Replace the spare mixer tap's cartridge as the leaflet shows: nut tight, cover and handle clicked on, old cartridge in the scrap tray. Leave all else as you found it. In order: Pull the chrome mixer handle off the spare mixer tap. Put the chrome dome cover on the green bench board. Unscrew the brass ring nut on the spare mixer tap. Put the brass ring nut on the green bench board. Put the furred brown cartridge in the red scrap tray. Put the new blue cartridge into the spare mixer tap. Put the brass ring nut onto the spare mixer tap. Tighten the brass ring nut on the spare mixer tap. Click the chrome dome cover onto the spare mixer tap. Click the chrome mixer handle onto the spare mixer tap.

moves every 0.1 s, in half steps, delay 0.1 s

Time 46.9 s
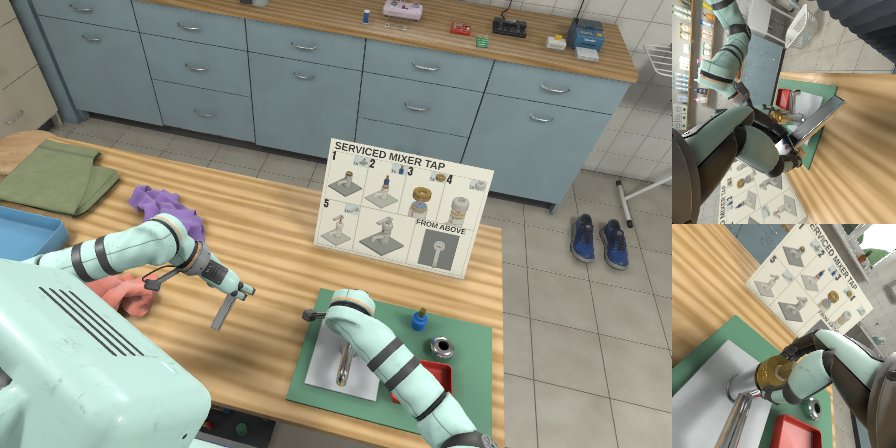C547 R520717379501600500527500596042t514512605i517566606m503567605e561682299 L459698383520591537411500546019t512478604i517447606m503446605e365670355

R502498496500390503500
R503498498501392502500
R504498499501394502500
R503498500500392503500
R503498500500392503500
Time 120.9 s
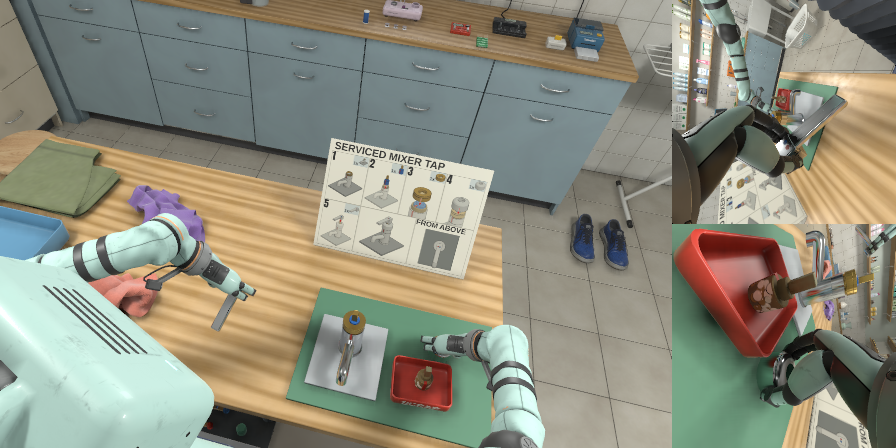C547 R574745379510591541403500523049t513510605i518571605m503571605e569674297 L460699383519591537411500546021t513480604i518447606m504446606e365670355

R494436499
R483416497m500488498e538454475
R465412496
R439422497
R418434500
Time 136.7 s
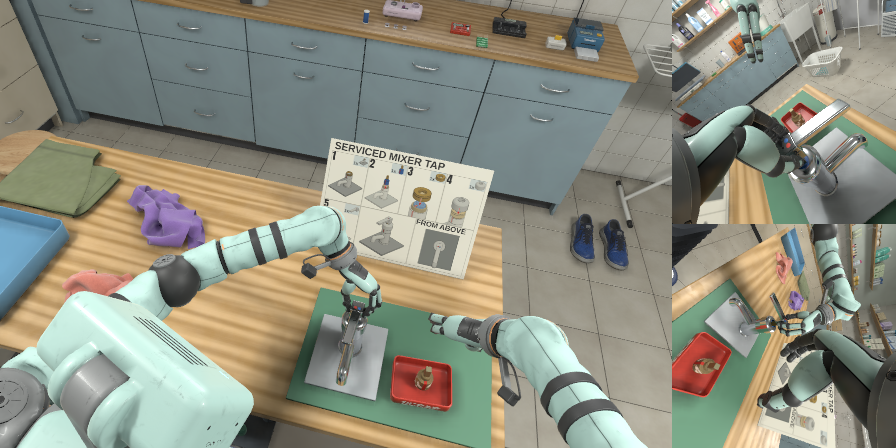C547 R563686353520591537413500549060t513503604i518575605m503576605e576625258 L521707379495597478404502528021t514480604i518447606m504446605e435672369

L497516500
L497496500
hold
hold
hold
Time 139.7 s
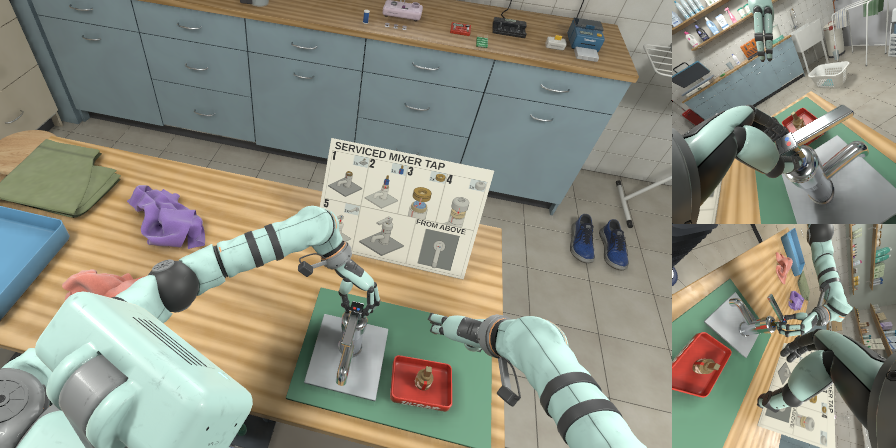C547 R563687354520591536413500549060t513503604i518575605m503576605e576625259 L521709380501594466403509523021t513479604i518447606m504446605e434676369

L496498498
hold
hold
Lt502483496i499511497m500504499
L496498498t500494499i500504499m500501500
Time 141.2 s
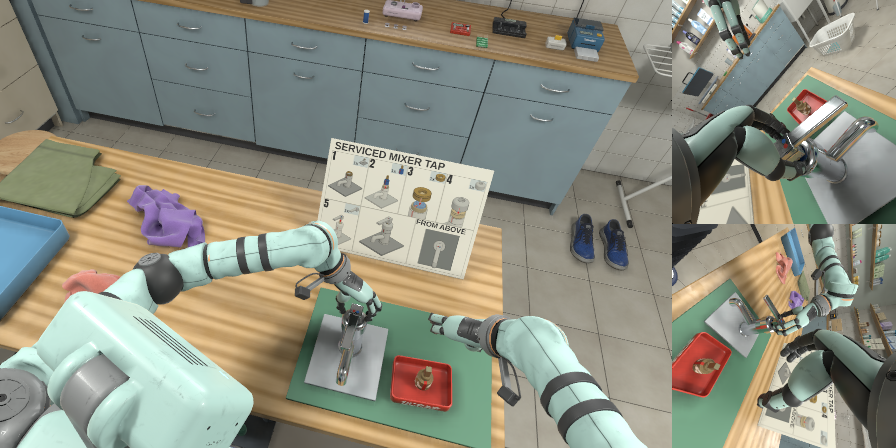C547 R563687354520591536413500549060t513503604i518575605m503576605e576625259 L520709379502600502403501524035t513485605i518439606m503438606e427676373

L498496497512498499500t500487500i500506500
L496496498504500499500t500493498i500506498m501504498
Lt502477491i499516494m501509495
Lt504464482i499525489m501514493
Lt505461479i499527487m500516493
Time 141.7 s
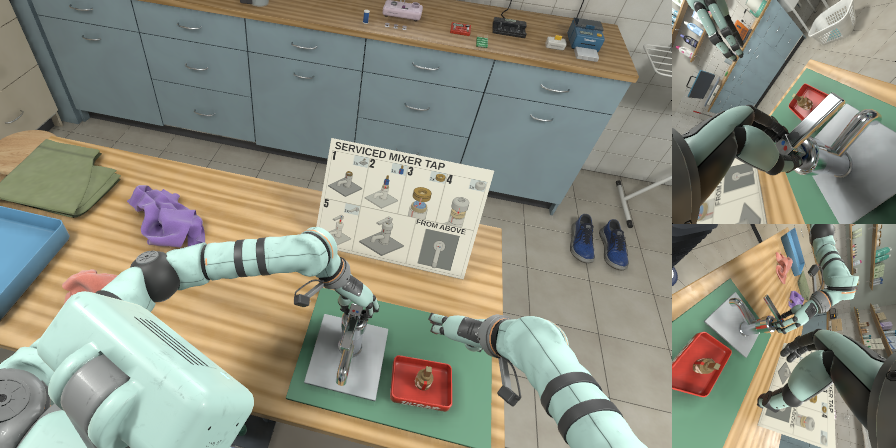C547 R563687354520591536413500549060t513503604i518575605m503576605e576625259 L520709379502599510403500524021t513478605i517445605m504444606e425675373

Lt505461479i499528486m500517493
hold
hold
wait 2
L498500497
L498504497
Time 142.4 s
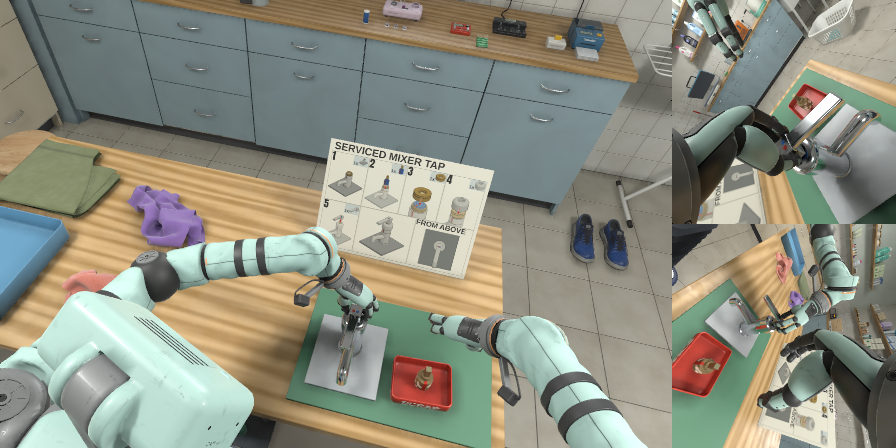C547 R563687354520591536413500549060t513503604i518575605m503576605e576625259 L520710379502599510403500524020t513477604i519445605m502444606e425675373

L496508498
L496510498
L497512500
L497516500
L497518500
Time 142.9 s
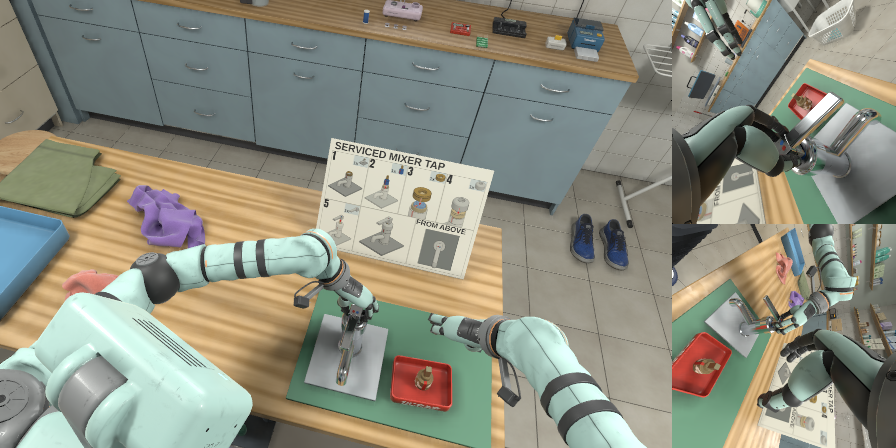C547 R563686353520591537413500549060t513503604i518575605m503576605e576625259 L520711379503599510403500524019t512477604i519446605m502445606e426676373

L497520500
L498498501500500500500
hold
L497500500
hold
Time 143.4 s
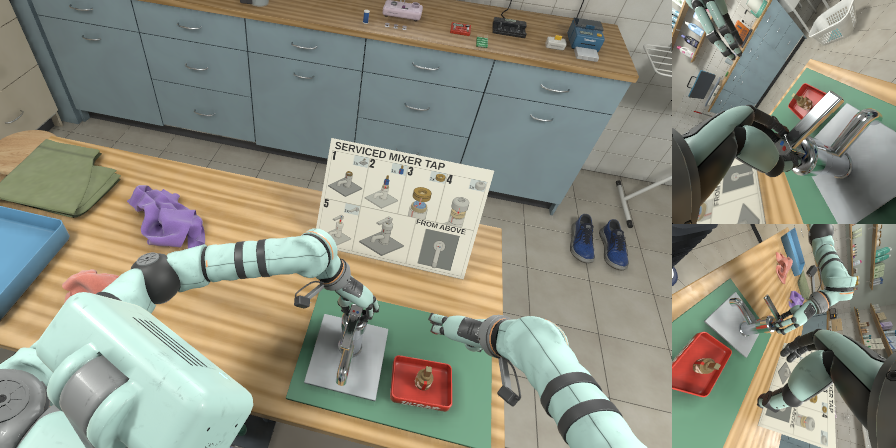C547 R563687354520591536413500549060t513503604i518575605m503576605e577626259 L521710379503599510403500524020t512478604i519446605m502445605e426676373

hold
hold
L497496500
hold
hold
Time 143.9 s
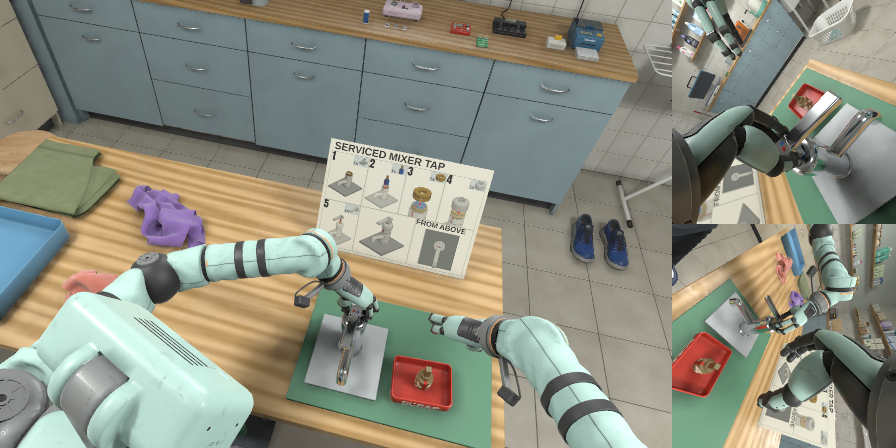C547 R563687354520591536413500549060t513503604i518575605m503576605e576625259 L521710379503599510403500524020t512478604i519446605m502445606e426676373

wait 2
L496498498t502478492i498514495m501508497
L496500498500498500500t501500500i500501500m500501500
Lt500501500i500499500m500499500
L494500499501500502500t500501500i501499500m500499500
Lt500501500i501498500m500498500
L497498500500500500500t500502500i500498500m500498500
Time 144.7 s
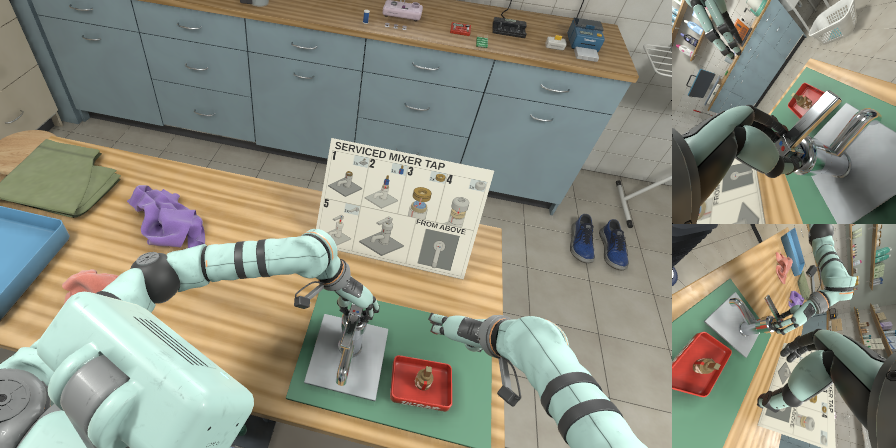C547 R563687354520591536413500549060t513503604i518575605m503576605e576625259 L520711379502599510403500523025t512480604i519443605m502442606e425676373

Lt501507500i500492500m500492499
L498494497t501511500i499485500m501487499
L498480497t501515500i499483500m501484499
L495462496t500517500i499482500m501484500
L486444495502500499500i499490500
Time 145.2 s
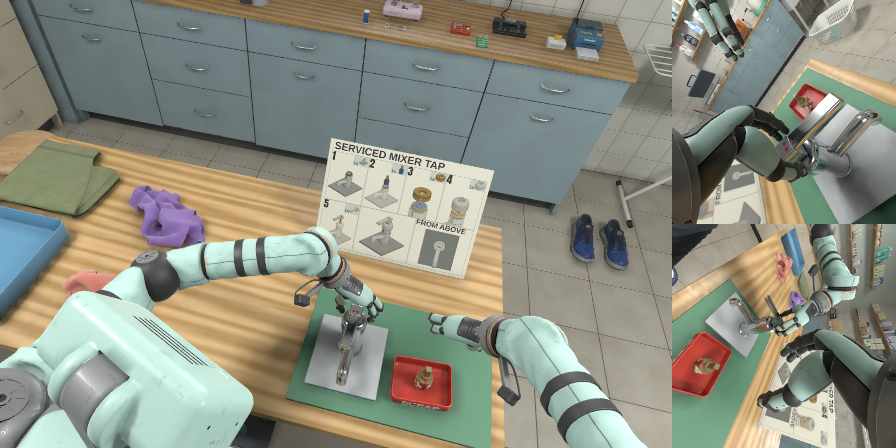C547 R563687354520591536413500549060t513503604i518575605m503576605e576625259 L520708379502599510403500523053t513492605i518427606m503428605e426675373

L471430494504500499500t500507500
L441436486513500498500
L412450480519500496500
L396460476521500495500
L394464476522500496500
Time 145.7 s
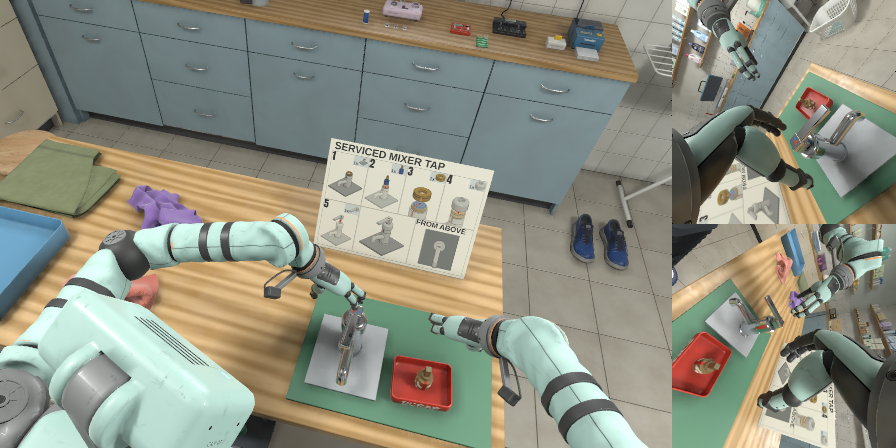C547 R563687354520591537413500548060t513503604i518575605m503576605e576625259 L506693376505598521403500523070t513502605i517420606m503420606e413667378

L396464476520500498500
L405466477520500498500
L423474482516500498500
L443482487510500500500
L470490492506500501500
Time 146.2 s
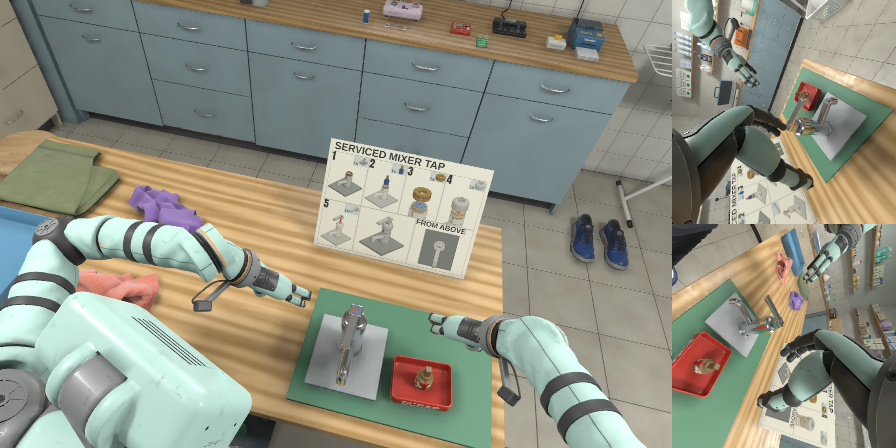C547 R563687354520591537413500549060t513503604i518575605m503576605e576625259 L482685371509592539403500523070t513502605i517420606m503420606e388661379

L490496497
hold
hold
hold
L496496498
hold
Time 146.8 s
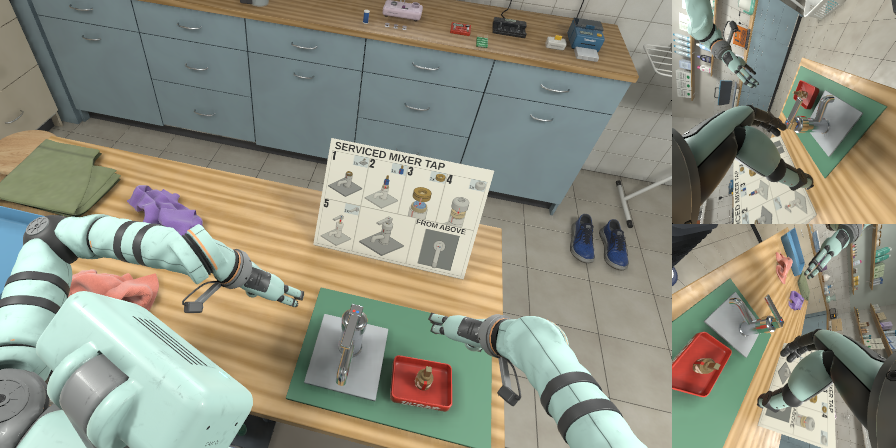C547 R563687354520591536413500549060t513503604i518575605m503576605e576625259 L480684371509591541403499523070t513502605i517420606m503420606e385660379

hold
hold
hold
hold
hold
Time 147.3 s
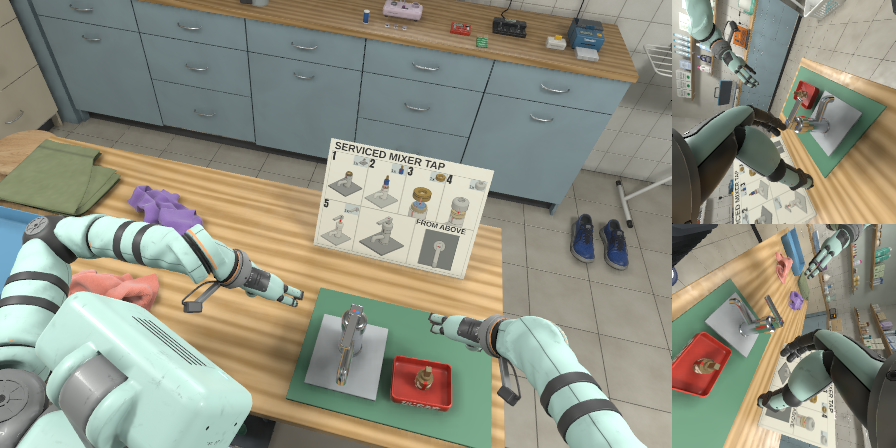C547 R563687354520591536413500549060t513503604i518575605m503576605e576625259 L480684371509591541403499523070t513502605i517420606m503420606e385660379

hold
hold
hold
hold
hold
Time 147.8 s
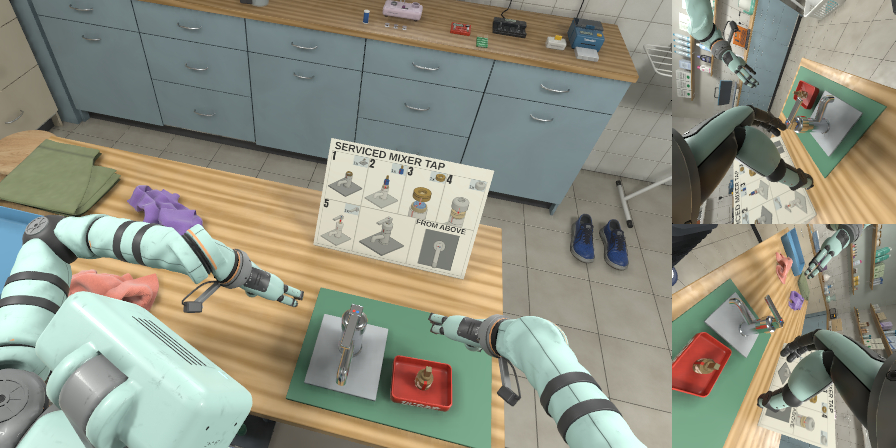C547 R563687354520591536413500549060t513503604i518575605m503576605e576625259 L480684371509591541403499523070t513502605i517420606m503420606e385660379

done
